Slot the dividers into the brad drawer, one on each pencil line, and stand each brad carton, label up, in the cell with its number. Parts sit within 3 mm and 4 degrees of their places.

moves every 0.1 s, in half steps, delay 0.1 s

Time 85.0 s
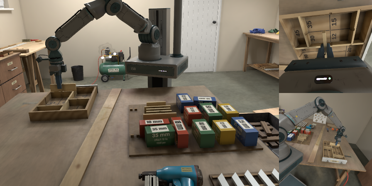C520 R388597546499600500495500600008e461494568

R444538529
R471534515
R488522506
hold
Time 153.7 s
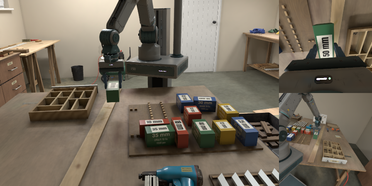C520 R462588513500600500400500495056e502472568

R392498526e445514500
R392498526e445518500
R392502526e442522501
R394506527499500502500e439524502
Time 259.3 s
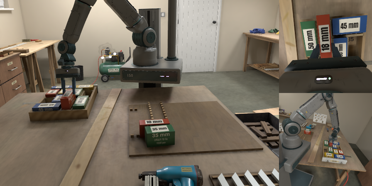C520 R406601530501596470400499495038e452471560

R500528500
R500532500
R500532500e480522490
R500526500e485518490
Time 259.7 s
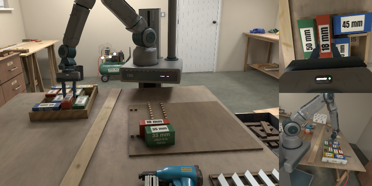C520 R406607530501596470400499495038e448475559

R502516501e488512497
R499508502e493506501
Re497502501
hold
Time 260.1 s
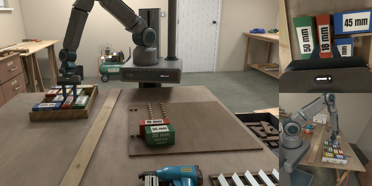C520 R406611530501595470400499495038e446477558

hold
R502500501503500499510
R502500501503500499503
R501488498
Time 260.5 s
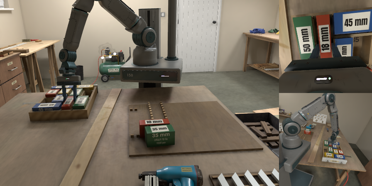C520 R406611530501595470400500495048e446477558

R501462498
R514446489
R538448472502500501500
R564464451504498500500
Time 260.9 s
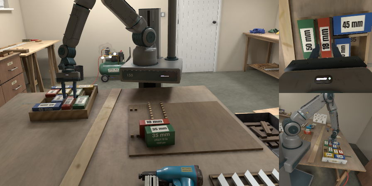C520 R407604529501596471400500495041e451473558

R579480436506498501500
R587492431508498502540
R589498430508498502540
R589500430508498502540
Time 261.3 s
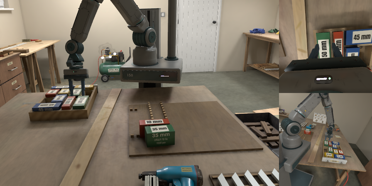C520 R422599517501597475400499494059e464468552

R589500430507498499529
R591500430507498499500e581506452
R589502430506498501500
R590502428508498502500
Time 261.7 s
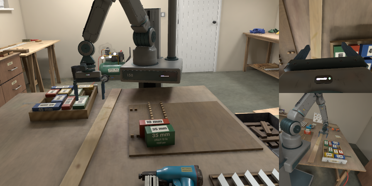C520 R441599503501598480400500492110e479468542

R589500430508498502500
R589500430507498499500
R589500430506498501500
R589502430506498501500e586528468
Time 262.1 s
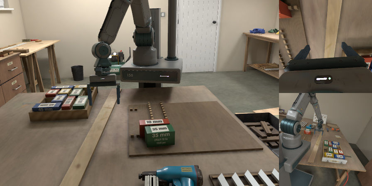C520 R460599488501599485400499491110e497471534

R590502428506498501500
R590500428507498499500
R587500429507498499500
R589500430506498501500
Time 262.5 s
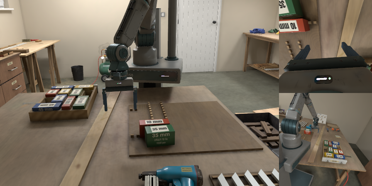C520 R479599472501600490401500490110e514478528

R589502430506498501500
R589500430506498501500
R589500430506498501500e552554479
R583500433506498501500e545556480
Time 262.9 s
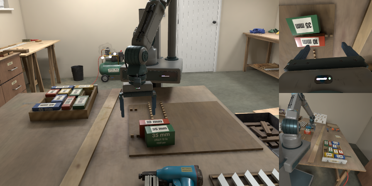C520 R497599458500600496401500488110e526486523

R572502443506498501500e532552480
R551502458e517540484
R533500474501500498500e509524491
R517500488501500498500
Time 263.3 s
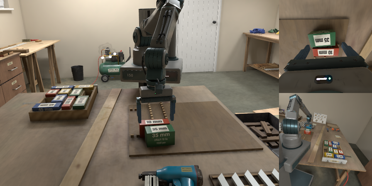C520 R513600446499600500401499487110e533497519

hold
hold
hold
hold
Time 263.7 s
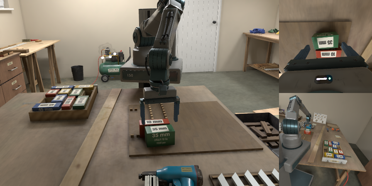C520 R515600444500600501401500487110e534499519

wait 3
R500508500
R500518500
R498532499
R500540500
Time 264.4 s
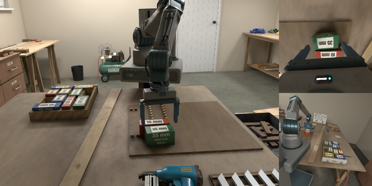C520 R515601444500600500401500487110e533500518

R500536500
R500526500
R500516500
R499510502
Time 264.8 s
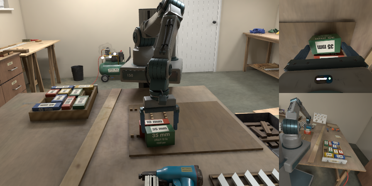C520 R515609444500600500401500487110e533504516

hold
hold
R500500500500500500460
R500500500500500500460
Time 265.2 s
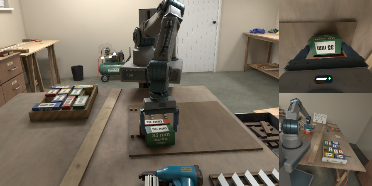C520 R515610444500600500401500487110e533504516

R500500500500500500460
R500500500500500500490
R500498500500500500490
R500486500500500500490
R500468500
R498436499
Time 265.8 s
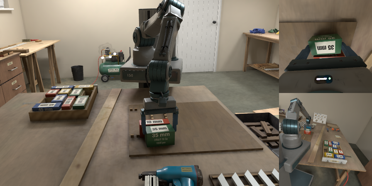C520 R515609444500600501401500487104e533504516

R494410504500502500500
R469410518500510500500
R442428537500518500500e491442529
R419456552500526500500
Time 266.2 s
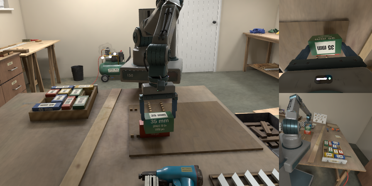C520 R512594445500600500401500490104e532494521

R412476558500530500500
R406490562500532500500
R404494561502532501500
R404496562502530501500
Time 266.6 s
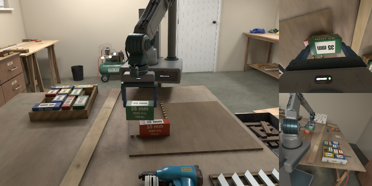C520 R495588457501600500401501511104e527484525

R406498562500530500500e468480507
R406498562500532500500
R406498562500532500500
R404498561500532500500
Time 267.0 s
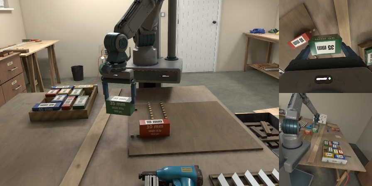C520 R475588470501600500406500533104e520480527

R404496561500532500500
R406496562502530501500e460496501
R406498562501530503500e459500498
R406498562500532500500e454502498
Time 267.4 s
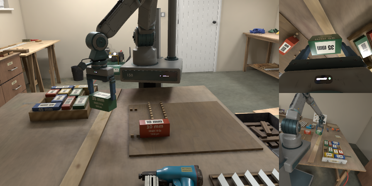C520 R455588483501600500416500554104e510478527

R406496562500532500500e447502499
R406498562500532500500e445504500
R406498562500532500500e443508499
R406498562500530500500
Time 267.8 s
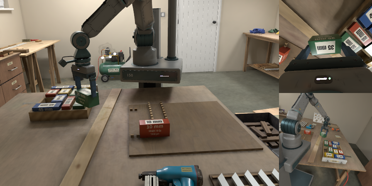C520 R435588495500600500430500572104e499478527

R406498562501530503500
R406496562501532503500
R407496560500532500500
R404498561500530500500
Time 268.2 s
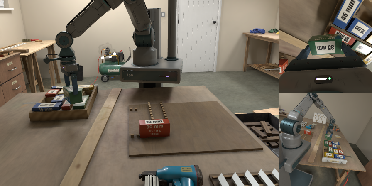C520 R415588508500600500448500586104e486481527

R404498561499532502500e432528503
R406498562499532502500e433530506
R406498562500532500500e429532510
R406502562500530500500e424536515
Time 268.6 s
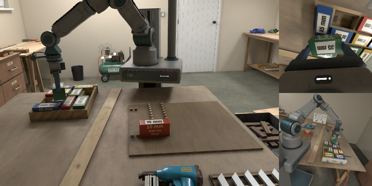C520 R395588521500600500469500595104e472486528

R410508559500530500500
R425516550499526502500
R442524539499520502500
R467522522
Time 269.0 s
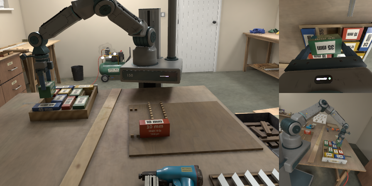C520 R377590533500600500490500600104e457494532

R487516509500504500500
hold
hold
R501498498
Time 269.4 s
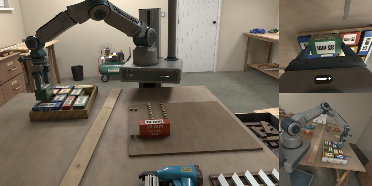C520 R372594536500600500495500600104e452497533

hold
hold
hold
hold
R506502501
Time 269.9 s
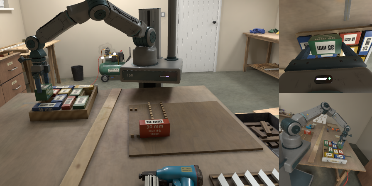C520 R372594536500600500495500600104e452498533

R509510500
R507516499
R503520499
R500526500
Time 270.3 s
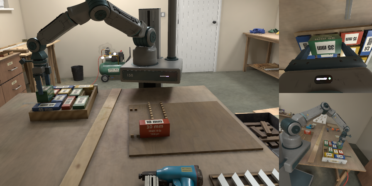C520 R374597536500600500495500600104e452498532

R499530502
R500538500e488528492
R500544500
R501540498
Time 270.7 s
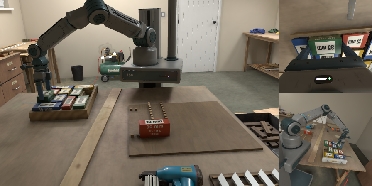C520 R373605536500600500495501600104e450502531

R500528500
R499514502
R502506501
hold
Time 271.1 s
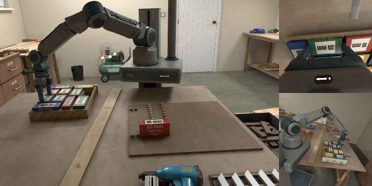C520 R373611536500600500495500600104e449506531

hold
R502502501501500498510
R500502500501500498503
R500488500
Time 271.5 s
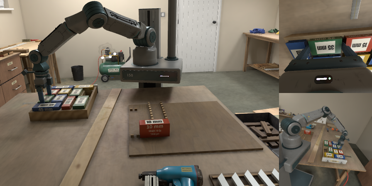C520 R373611536500600500495500600110e448506531

R500462500
R517446493
R542450478
R567466461e564460477
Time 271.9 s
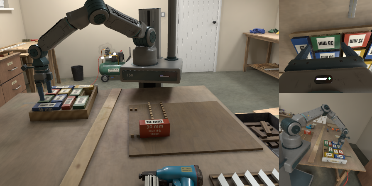C520 R376603535501600500495500600107e451502531

R586480450500500500500e576464472
R595490446500500500460e580468472
R597496446500500500460e581470474
R597500446500500500464e579476478
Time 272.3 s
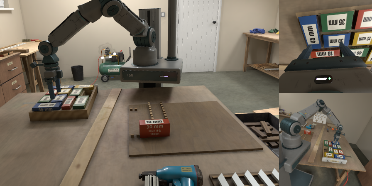C520 R393599524500600499495501600080e466494526

R597500446e579478483
R597500446
R597500446501498498500
R597500446
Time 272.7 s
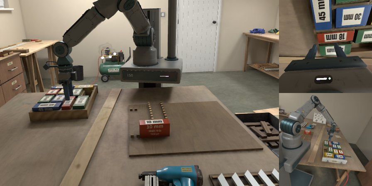C520 R414599513500600499495501600059e482489522

R597500445e579490492
R597500446
R597500446
R597500446
